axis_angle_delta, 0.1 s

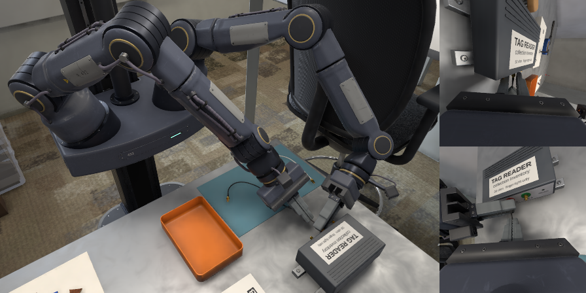R 576 182 40, 62 31 -73, 0 -92 -39, 1. L 616 188 41, 17 -83 -54, 0 -55 84, 14. Base. Camera 835 -236 662, -62 42 -66, 58 82 -2

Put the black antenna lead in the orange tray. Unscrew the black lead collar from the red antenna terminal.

right position: 0.0 0.0 0.0; rotation: 0.62 -0.76 -0.19 0.1; gripper: 0.0
left position: -0.1 -0.3 0.0; rotation: 1.00 0.00 0.00 17.6; gripper: 2.3
base: 0.0 0.0 0.0
